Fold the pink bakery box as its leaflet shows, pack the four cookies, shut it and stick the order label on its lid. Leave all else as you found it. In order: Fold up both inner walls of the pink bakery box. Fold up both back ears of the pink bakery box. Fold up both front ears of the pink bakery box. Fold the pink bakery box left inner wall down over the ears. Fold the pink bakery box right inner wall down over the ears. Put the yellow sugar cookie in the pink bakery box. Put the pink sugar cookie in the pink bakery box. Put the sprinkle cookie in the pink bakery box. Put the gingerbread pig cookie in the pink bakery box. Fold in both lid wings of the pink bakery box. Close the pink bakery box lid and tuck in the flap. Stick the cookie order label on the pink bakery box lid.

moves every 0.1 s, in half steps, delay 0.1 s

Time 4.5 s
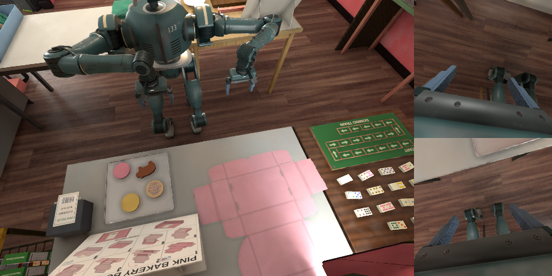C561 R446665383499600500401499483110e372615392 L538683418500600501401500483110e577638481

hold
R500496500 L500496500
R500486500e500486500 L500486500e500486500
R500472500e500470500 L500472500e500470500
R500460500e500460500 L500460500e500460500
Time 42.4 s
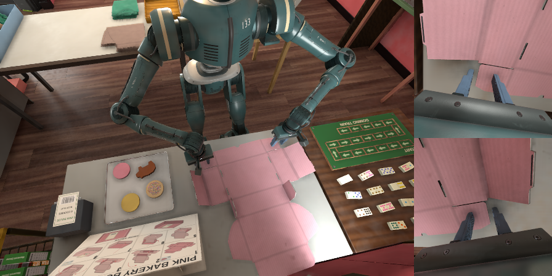C561 R493709334511599502405511472041e419653364 L581709358489599497404488475041e635637414

R524508506 L477508492
R523504508 L473506492
R520504506 L482504494
L486504497
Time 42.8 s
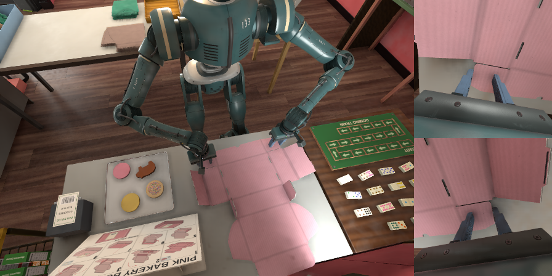C561 R495709334509600502404509473041e421654363 L579709357491600498404490474042e634638412

hold
hold
R512498503503500494500 L486498497
R512494505503500490500 L486494497497502510500
R512486505503500486500 L488488497495500512500
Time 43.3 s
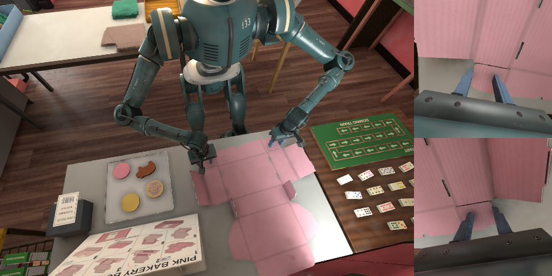C561 R495709334511599503404511473042e421654363 L578709357489599498404489475042e634638412

R512478505504500482500e482488502 L488480499495500516500
R516468505506498476500 L484470497492502523500
R520460506509498469500 L480460494491502531500
R531452511512498457500 L468450493488502541500
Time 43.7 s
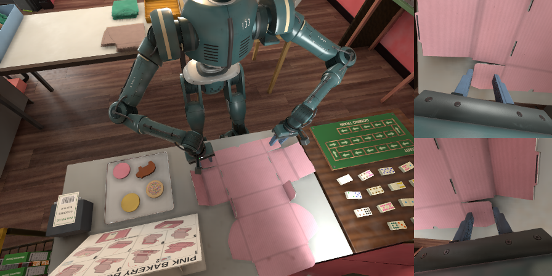C561 R496703334524597506407525474042e415651365 L578703357476597494406476475043e637636418

R547448516514498453500 L455446490486500547500
R566460522511500463507 L435458482489500539507e503498508
R584482527506500476500 L417480479492502527500
R594508530505498484500 L404504476
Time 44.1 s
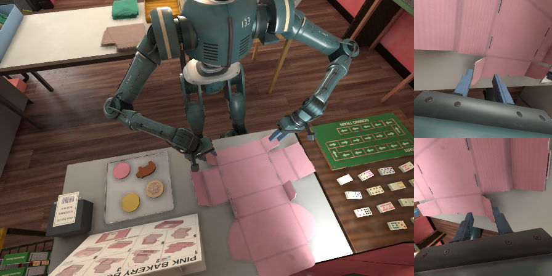C561 R505691337544589510414546476040e415650365 L569691355456589487414454477041e639633420

R592538530 L404534476
R576570525 L419566479
R563560515 L436562478
R539540515 L457542490
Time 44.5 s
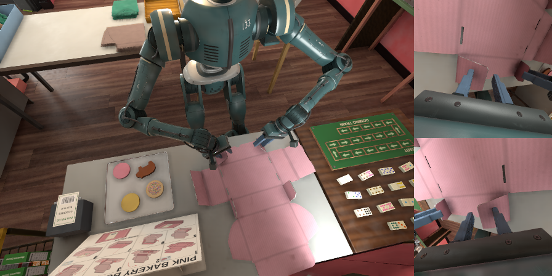C561 R522701342547587513416549476040e427659364 L551700350452587487416451478040e631642410

R523538508 L474540496
R512526503 L490526497
R504510500 L496510498
hold
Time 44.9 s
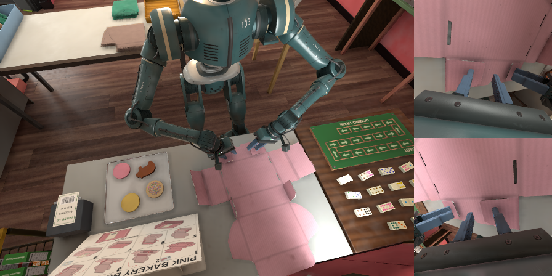C561 R524704343547587513416549476040e429661365 L549704350452587487416451478040e628645409

hold
R496490500502500498520 L504490500
R488472497 L514470503
R467454489 L535452509
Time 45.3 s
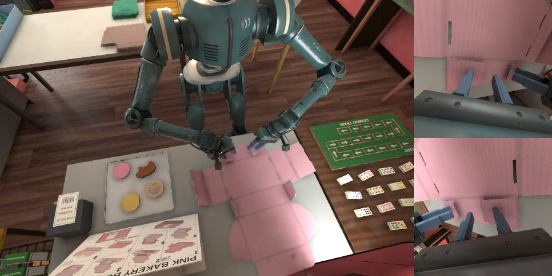C561 R522701342548587513417550476055e428660364 L551700350452587487416450478040e630644409

R449450486 L551450514
R449462484 L551464514
R455482484500500502500 L541482512
R462496477497500508500 L525496508498498496500e513482513
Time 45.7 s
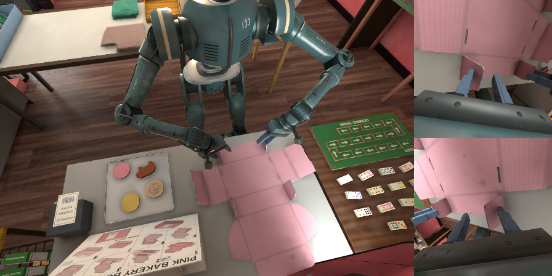C561 R513694339548587513416549476060e419655365 L561694353452587487416450478040e636638416

R471504461495498512500 L510502503495498492500
R505504438491490507500 L504506502493498485500
R542504427488478501500 L504508504492496479500
R575508450476450494500 L503510506488494477500
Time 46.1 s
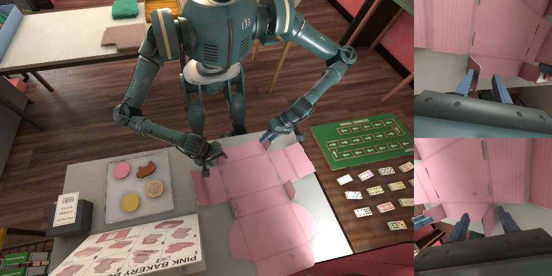C561 R513695327542590511417544467060e426653359 L562695354462590481412458479040e637636416

R594512482463424489500 L505510506488494475500
R603516497455412484500 L505508506488496475500
R604516499453408484500 L506508504488496475500
R606516499453408484500e586490475 L504508504488494475500
